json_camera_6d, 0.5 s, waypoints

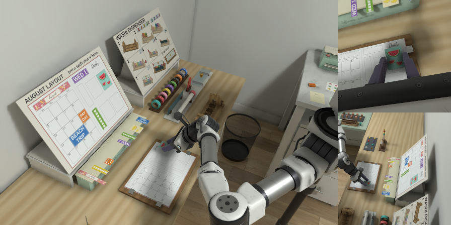R -6 132 1161, -63 37 69, 43 -56 70, 35. Camera 908, 7 -76 -65
{"arm": {"position": [-0.006, 0.132, 1.161], "rotation": [-0.648, -0.737, -0.193, 0.433, -0.565, 0.702], "gripper": 0.035}}

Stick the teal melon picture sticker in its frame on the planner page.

{"arm": {"position": [0.001, 0.139, 1.168], "rotation": [-0.651, -0.734, -0.191, 0.433, -0.566, 0.701], "gripper": 0.035}}
